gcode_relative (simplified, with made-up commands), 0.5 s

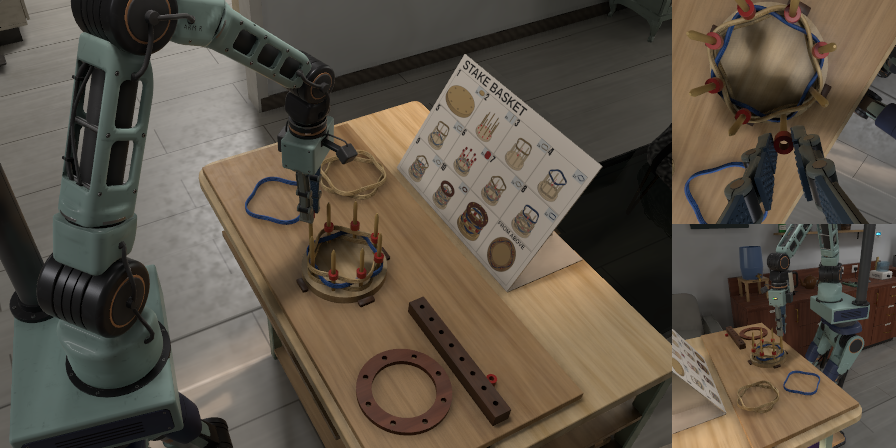R 386 251 997, -1 0 -100, -60 -80 0, 18. Base. Camera 164 -657 1874, 21 68 -70, 96 -29 0

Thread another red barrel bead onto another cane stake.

G91 G1 X0.5 Y1.3 Z-41.7 A0.0 B0.0 C0.0 S0.0
